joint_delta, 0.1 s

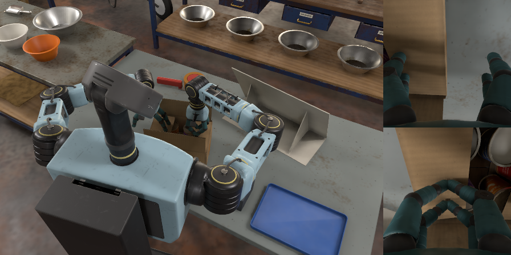R joints 79 22 -86 87 80 -89 -31, 490 -50 890, 0 0 -100, -10 100 0, 0, tips 19 -3 130, 19 6 131, -19 5 130, -19 -4 130. L joints 71 40 -77 101 76 -93 -26, 470 145 886, 0 -1 -100, -10 100 0, 112, tips 19 66 131, 19 -68 130, -19 -71 129, -19 67 131. Torso joints 681. Base. Camera -348 -300 1839, 65 21 -73, 30 -95 -1

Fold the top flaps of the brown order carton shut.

R514507511511512482502501t499522486i500467477m500469478r500531477 L527499519510525462507499t500500500i500503502m500503501r500500500 B500500500
